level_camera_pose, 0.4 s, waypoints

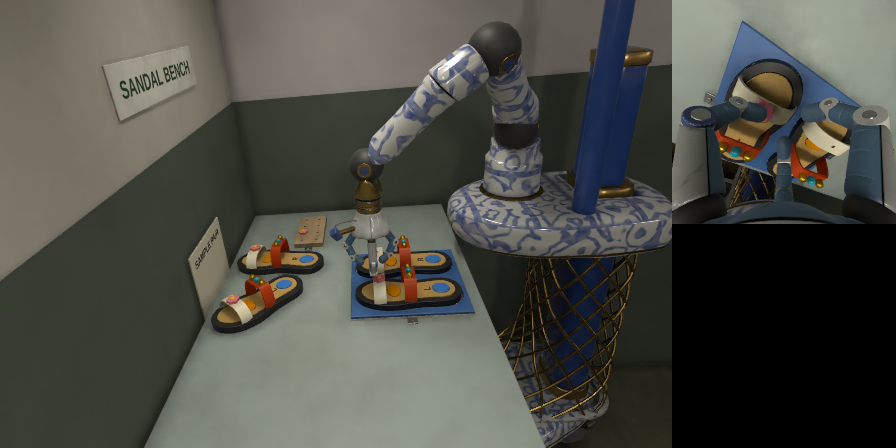R 36 556 885, -1 100 -1, 0 1 100, 41, tips 0 -29 132, 25 14 133, -25 14 133. Base. Camera 638, -4 44 90, 100 9 0
R509639471499600499500501600041t500500500i500500500m500500500 B500500500

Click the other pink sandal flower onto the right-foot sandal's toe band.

R491639503500600499482501598041
